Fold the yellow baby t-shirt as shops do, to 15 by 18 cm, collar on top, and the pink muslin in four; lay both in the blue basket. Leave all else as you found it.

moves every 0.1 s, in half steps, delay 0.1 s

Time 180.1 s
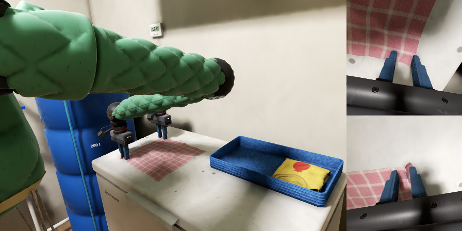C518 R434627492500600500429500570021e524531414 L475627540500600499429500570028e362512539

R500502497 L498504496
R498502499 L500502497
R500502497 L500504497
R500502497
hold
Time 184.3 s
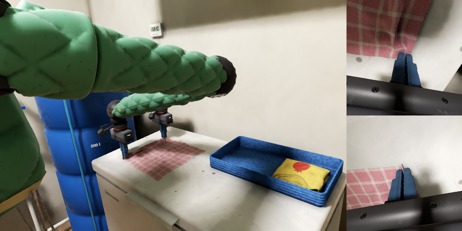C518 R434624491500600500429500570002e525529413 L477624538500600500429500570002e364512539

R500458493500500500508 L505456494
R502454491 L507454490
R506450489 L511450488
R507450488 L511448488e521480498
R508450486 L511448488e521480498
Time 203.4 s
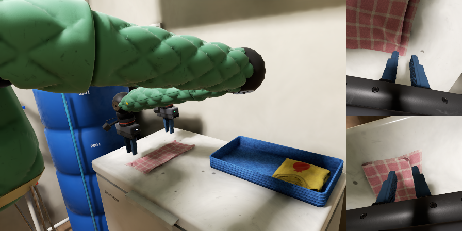C518 R446614476501600500429501570029e539525398 L487614525500600500429500570019e370506538

R499538502502498501500 L512538497
R500530497 L504530498
R501518498 L500518497
hold
L500500497
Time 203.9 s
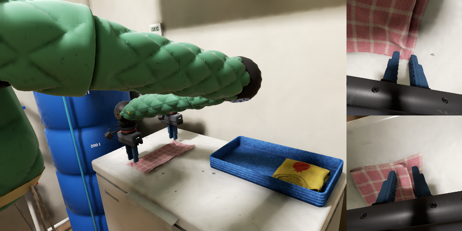C518 R446623477500600500428500570029e537530398 L489623525499600500429500570019e375512536

hold
R500498497
hold
R500504497 L501502496
R498510496500502500500 L502508494500498500500
R498512496 L501512496
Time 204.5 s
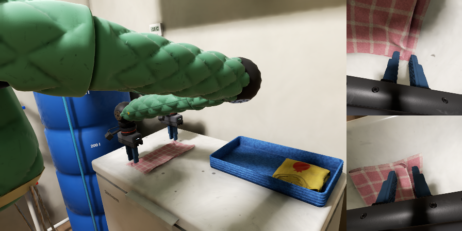C518 R446624477500600500429500570029e536530398 L489624525500600500429500570019e376512536

R500512497 L501512496
R501510498 L500508497
R500506497 L500504497
hold
R500498497500500500497 L500498497500500500497
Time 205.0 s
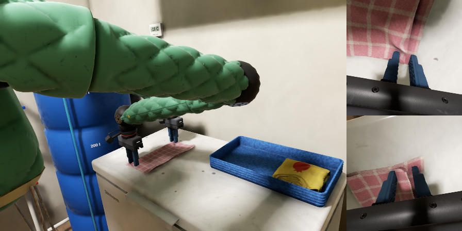C518 R446627477500600500429500570029e536533398 L490627525500600500428500570019e376514536

R504498495 L501496496500500500496
R505498494500500500496 L502496494
R505498494500500500497 L502498494500500500497
R503496492 L502498494
R503496492500500500497 L502496494500500500497
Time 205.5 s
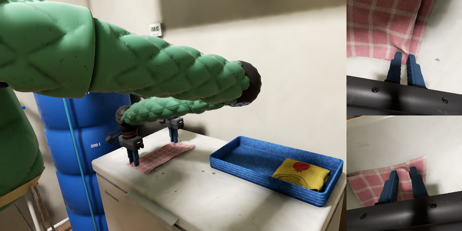C518 R447627477500600500429500570023e536533398 L490627524500600500428500570012e377515536

R505498494 L504496495e519506494
R505498494500500500497 L504496495500500500497e519506494
R503496492 L502496494
R502496494500500500497 L501496496
hold
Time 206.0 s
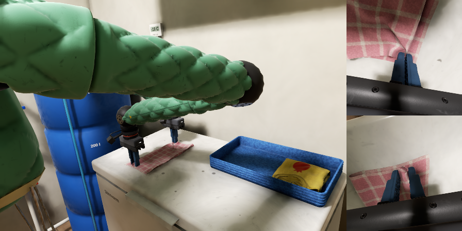C518 R448627475500600500429500570014e537532396 L491627523500600499428500570002e378514535

R500498497500500500497
hold
R500498497500500500497
hold
R500496497500500500497
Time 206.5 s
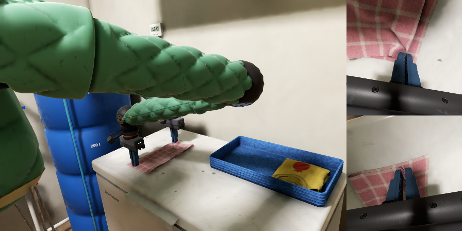C518 R448627475500600500429500570007e537532396 L491627524500600499428500570002e378514535

hold
hold
hold
R500496497503500502500 L500494497503500502500
R501492496505500504500 L500490497505500504500
R502486494510500507500 L501484496510502507500
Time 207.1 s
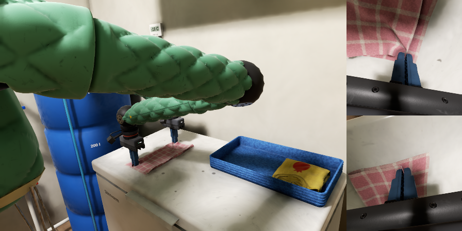C518 R448627476500600500429499570003e538532396 L491627524499600500428499570002e379514535

R502480497513500512500 L499480494514502511500
R502476497515498516500 L502476491518500516500
R501476498519498519500 L500476493519500519500
R500482500520500520500 L498480496520500520500
R497488500522500521500 L497488498522500521500
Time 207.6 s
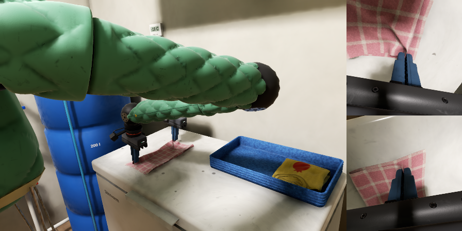C518 R449622475488598512429482569002e544534386 L491622523487598513430482569002e387508534

R497490500522500521500 L497490498520500520500
R497492500522500521500 L496490499520500520500
R497490500520500520500 L496490499522500521500
R497490500520500520500 L498488499522500521500
R497490500522500521500 L497488498522500521500
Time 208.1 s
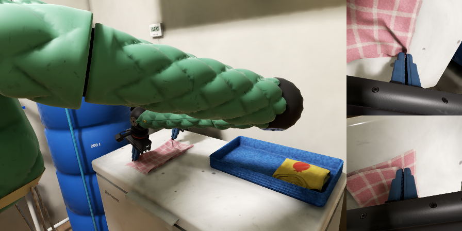C518 R448620476469590531436456563002e549541370 L490620523469590531436456563002e400505529

R497490500522500521500 L497488498520500520500
R497490500519500519500 L497490498517500517500
R498492499515500513500 L497490498515500513500
R497494500510500510500 L497494500510500510500
R496496499505500506500 L498496499505500506500
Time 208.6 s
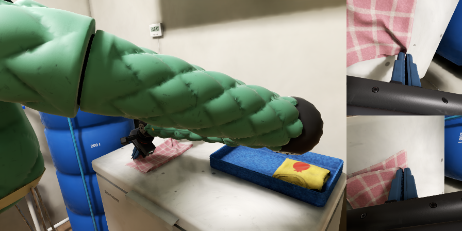C518 R448618476454577545445436553002e551548357 L490618523455577545445436554002e412503523

L496496499503500502500
R496498499502500501500
hold
hold
hold
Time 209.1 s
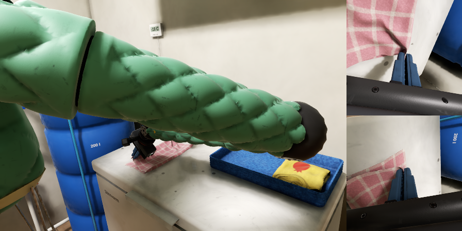C518 R448618476452574547447433552002e551549355 L490617523453574548447433552002e414503521

R498498499
R497498500 L497498500
L496500502
R496498499
R496498499
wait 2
R492498504e500494517 L493496502500498500500
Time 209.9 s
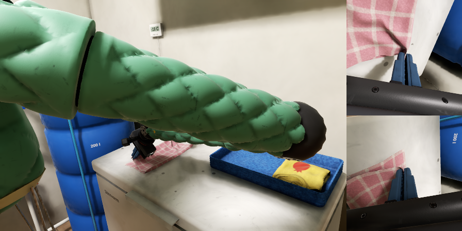C518 R448618477452574547447433552002e551549355 L490618523453574548447433552002e414503522

R487498508498500499500 L487496508e508506496
R483500513 L486500512e505504496
R482502514 L486500512e501510498
R482506511 L487504510e501520498
R484508508 L488508509
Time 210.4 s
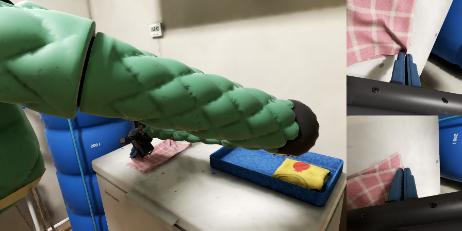C518 R445618480452575547447433552002e549549359 L487618525452574547447433552002e413502523

R488510506 L492508507
R492510504 L496510502
R494510501 L498510499
R498508496 L500508497
R500508493 L504506495
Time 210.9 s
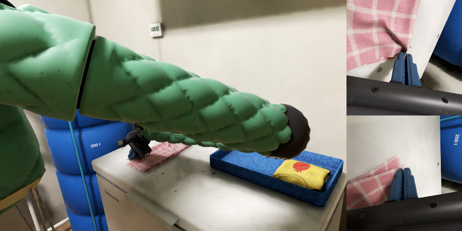C518 R443621482452575547447433552002e547552362 L486621527452574547447433552002e412505523

R503506490 L506504492
R507504488 L507504490
R507504488 L507504490
R507504488 L507504490
R507504488 L509502492
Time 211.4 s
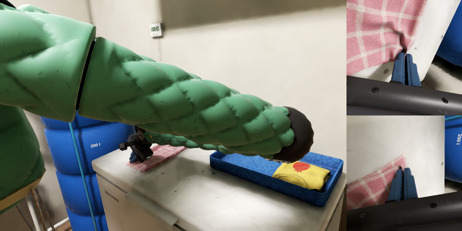C518 R444623479452574547447433552002e548553359 L488624526452574547447433552002e414507521

R506504489 L507502490
R502502491 L506502492
R499500494
L498498499
hold
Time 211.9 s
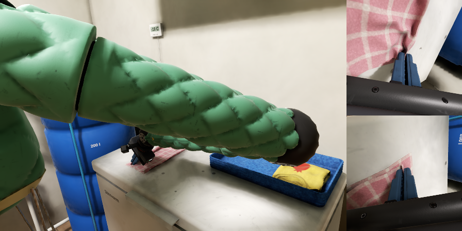C518 R446625477452574547447433552002e549553357 L490625524452574547447433552002e416508520

hold
R496496502500500500510 L496494502500500500510
R495492504500500500518 L493492502500500500518
R492490504 L492492504
R493494502 L493494502
R494496501 L496494502
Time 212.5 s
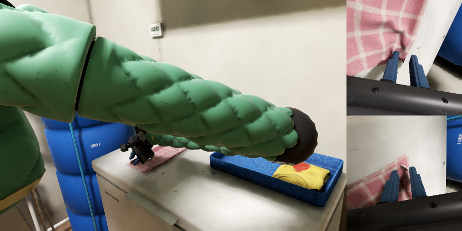C518 R445624478452574547447433552020e549553358 L489624525452574547447433552020e415507521

L498494499
R498490496 L500488497
R499480494 L501478496
R503466492 L503464492498500499500
R504456491498500496505 L504454491497500498505
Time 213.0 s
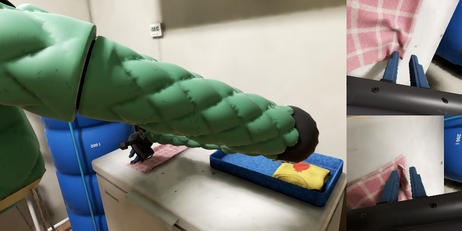C518 R445621478452574547447433552020e549552358 L489621524452574547447433552020e415506521

R502462491488500489500 L498464493490500490500
R498476493481500481509 L488480496481500481507
R494480495478500476500e498450563 L482484501477500478500
R494482495475500477505e494448568 L482484501475500477505
R496480495477500478500e492448568 L484486498477500478500
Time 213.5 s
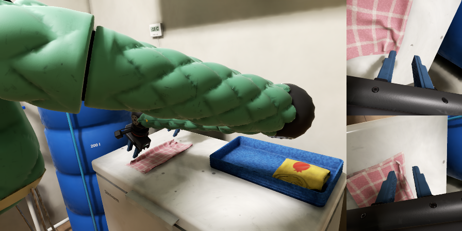C518 R446613476464586536438449560036e550542365 L488614523464586536439449560036e403500528

R498480493477500478505e487454568 L484486495477500478505
R499478492476500475500 L486482495477500478500
R499478492476500475505 L485482497477500478505
R497478490477500478500 L486482495477500478500
R497478490478500479503 L486482495477500478503
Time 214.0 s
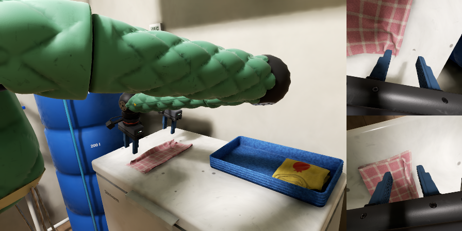C518 R446608474485598516431478569046e547529383 L484610523483597515431477569046e383500535

R499480492480500480500 L488482496480498480500
R499484494482500484500 L491486496485500484500
R502488494488500489500 L495490494488500489500
R500492493495500494500 L496492495493500492500
R501494496498500496500
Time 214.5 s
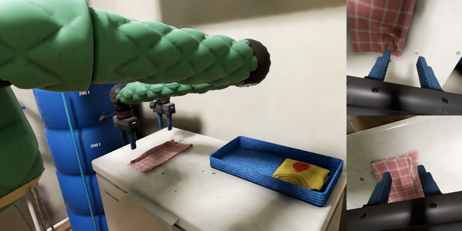C518 R445605473499600501429499570049e541520396 L481607522499600500429499570049e367502539

hold
hold
hold
hold
hold
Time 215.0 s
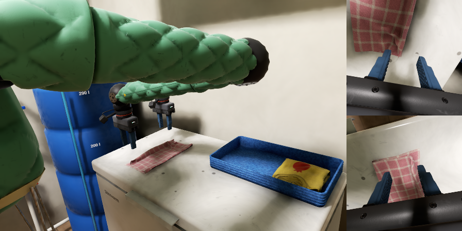C518 R445604473500600500429500570049e541519397 L481607522500600500429500570049e365503539

R501498496 L501496496
hold
R501496496
hold
hold
R500504500 L502502497
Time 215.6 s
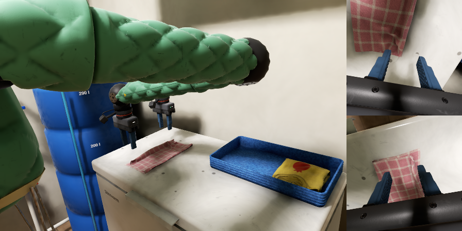C518 R445604473500600500429500570049e541519397 L481607522500600500429500570049e365502539

R500512503500500500496 L507508498
R502522507 L511516498
R503528512500500500493 L513524500
R503532512 L516528499
R502532511500500500496 L516526499500500500497
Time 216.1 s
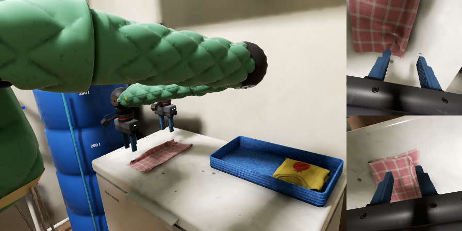C518 R446609475500600500429500570042e539522398 L483611522500600500429500570049e368505539

R502532511 L516524499e534522491
R502532511502500501500 L514524501501498498497e534520491
R501524508 L511520498501500498497
R500516503 L507514498
R501514498 L504514495
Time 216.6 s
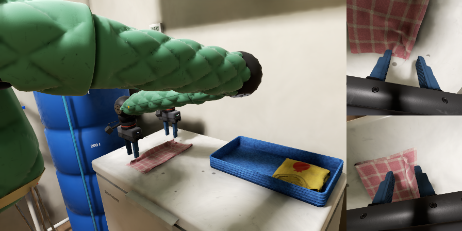C518 R446618479500600500429500570038e537527399 L488618523500600500429501570046e373508537

R504518495 L502516494
R505518494 L504516495
R503516492 L505514494
R504512491 L507512490
R508508489 L508510489
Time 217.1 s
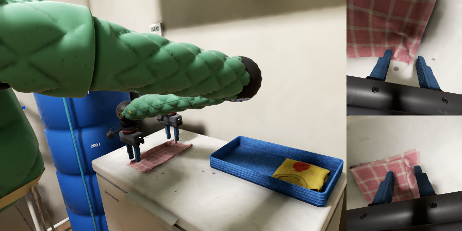C518 R447624479500600500429500570038e537530398 L489623522500600500429500570046e375511536

R510508487 L510508487
R508508489 L507506488
R506506492 L504506491
R505504494 L502504494
L502500497
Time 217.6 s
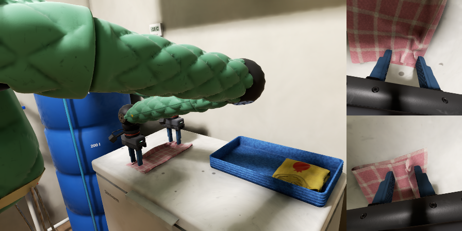C518 R449626476500600500429500570038e538531396 L491626520500600500429500570046e378514535

R500498497
R500498497500500500497 L500496497
R500498497500500500496
R500498497500500500508
hold
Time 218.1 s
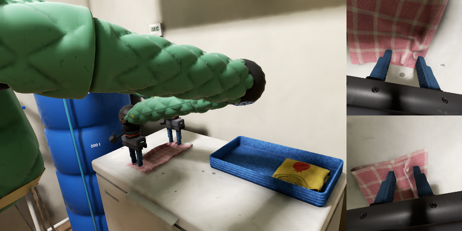C518 R450627476500600500429500570034e538531396 L491627520500600500429501570046e378514535

R500496497
hold
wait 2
R500498497 L500498497
hold
R500500497 L500500497
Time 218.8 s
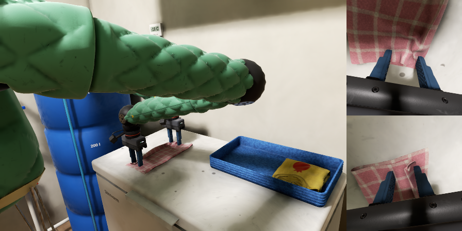C518 R450627476500600500429500570036e538531396 L491627520500600500429501570046e379514535

R500500497
R500500497 L500500497
hold
R500500497
L500500497
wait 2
R500500497500498500506 L501500496502498501504
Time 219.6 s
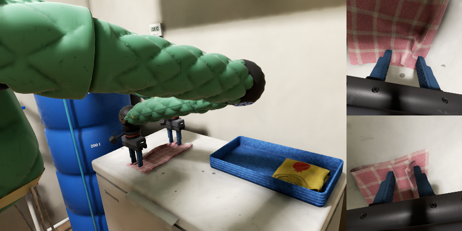C518 R450627476500600500429500570036e538532396 L491627520500600500429500570046e379514535

R500500497500498500512 L501500496500498503509
R498500496 L502500497
R498500496500500500507 L504500495500500500512
L502500494
R498500496500500500506 L502500494500502500504
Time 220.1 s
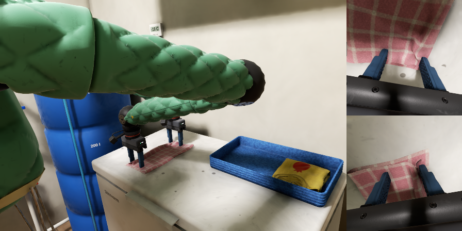C518 R449627476500600500428500570054e538532396 L492628520499600500428499569059e380514535

L502500494
R498500496500500500506 L503500492500500500505
hold
R498500496500500500507 L502500494500500500504
L502500494
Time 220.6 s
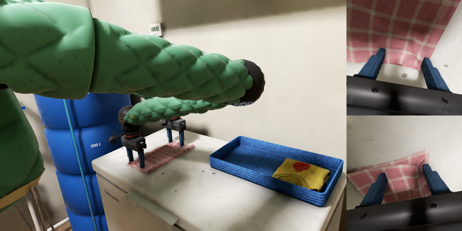C518 R449627476500600500428500570073e538532396 L492628519500600500428500570071e380514535

R498500496500500500506 L502500494500500500504
L502500494
R498500496 L502500494
hold
L501500496
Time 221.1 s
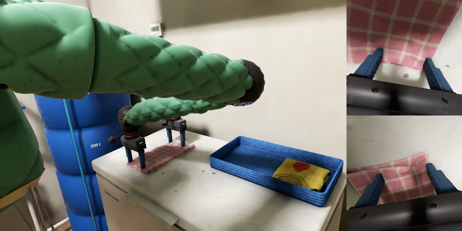C518 R449627476500600500428500570079e538532396 L493628519500600500428500570075e381515535

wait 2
R498490496 L501490496
R498478496 L501478496
R502458494 L498458496500502500500
R501442488500500500506 L492444494500502500504
R501432481 L484438488
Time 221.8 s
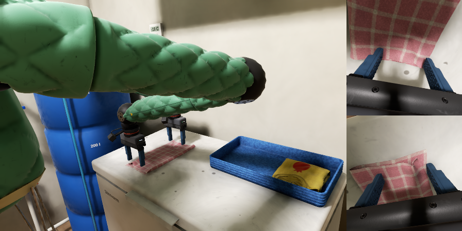C518 R449623476500600500428500570079e539530396 L493623519500600500429500570075e380512535

R505434474500500500511 L477440483500500500506
R507434470 L475438484
R507436470500500500504 L474440481500500500503
R507436470 L476440482e486474505
R507442473 L477448483
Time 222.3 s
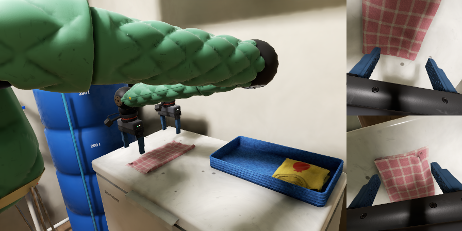C518 R450605469500600500428500570094e544519391 L487607515500600500429500570084e372504538

R504456478 L481458489
R501472486 L487474490
R500486493 L495486494
R502494497
hold
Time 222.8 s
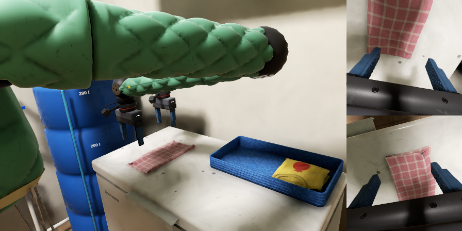C518 R451596465500600500428500570094e547514388 L483598513500600500429500570084e367499539

hold
R501498496500502500500 L500496497
R505498496500504500497 L498496499500496500497
R510498497499508502500 L497498500499492502500
R517498497498512503500 L499500502496490502497
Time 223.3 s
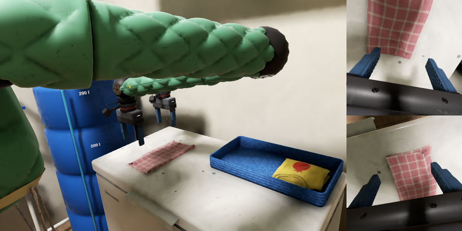C518 R452596465500600500429500571094e548514388 L483598513500600500428500569081e367499539

R524498498499516504496 L499500504494486501500
R530496497499520504489 L496502505494482501495
R536496495498524506500 L496502505493476502500
R540498497498526509491 L497502508492474501493
R547498497497530510500 L496504509489472502500
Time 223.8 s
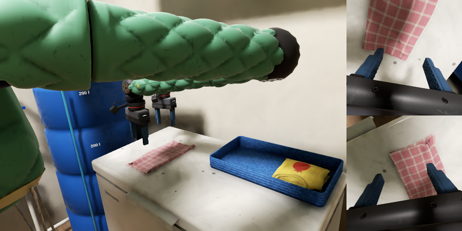C518 R459596465495600498442499582080e551515381 L483599515499600494418502557073e366501539

R550498497496534509492 L496506509489468502494
R551498498496534509500 L497504510490468503500e504518498
R553496499497534510491 L497502510490468503494e504516498
R553496499498534509500 L497504510489468502500e501518498
R552498496497536510492 L497506510488466503494
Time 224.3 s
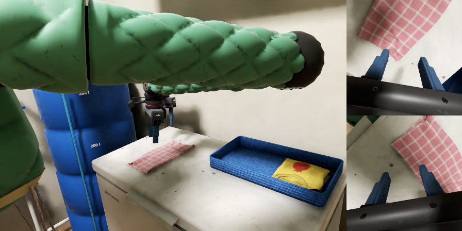C518 R473595466485599498470498595054e556518368 L482601518500599484405505531054e362504539

R551496498497534510500 L497502510488468503500
R553498499496534509494 L496504512489468502493
R550500507498534509500 L496504512489468502500
R544504518500534510497 L497504510489468502494
R539514534501534508500e496520502 L499504512490466503500
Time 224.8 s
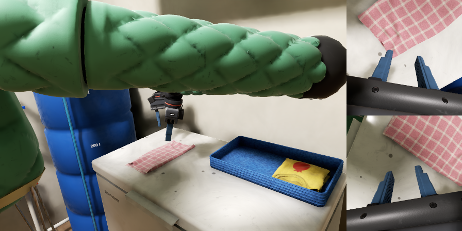C518 R487596467476597502504499600040e560520356 L481603522505596473400505499041e358507540

R532522551504534508500e491524516 L497504510490466503494e503516500
R529522559506536509500 L496504512489468502500e501516498
R530522557506534509496 L500504510489468502500e504516498
R533524557504534508500 L504512501492468501500
R531524555504534508500 L510520493494468498500
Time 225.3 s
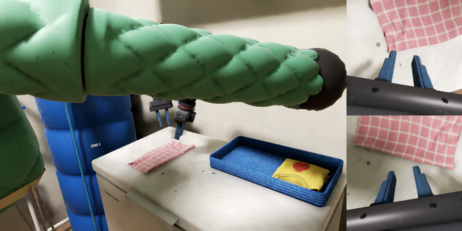C518 R497602481469594513536499593033e558526357 L481605526512593466405500467029e354510540

R532522558507536508500 L514524488495466496500
R530522557507536508497 L514522488495466496500
R531520553505532506500 L513520490497468498500
R526522546505528506500 L512520491498472496500
R512532534505518504500 L510518490498476496500
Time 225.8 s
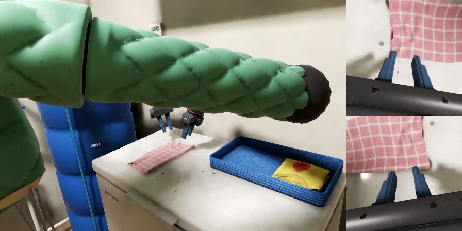C518 R506608497469591526564500577030e555533362 L484612524525591467420500440029e352514539

R500540520502506501500 L507516490497480498500
R493540512 L506520492498488499500
R494534508 L505526494
R498520503 L504522495
R497510500 L501512496
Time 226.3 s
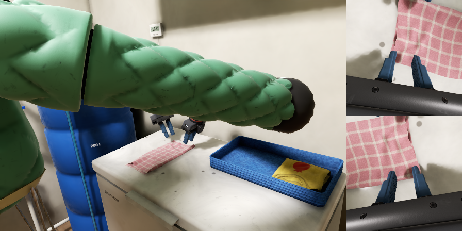C518 R506619504469590530570501571030e551540366 L486619523531590469430500429029e352518539

R497504498
hold
R500496497 L500496497
hold
hold
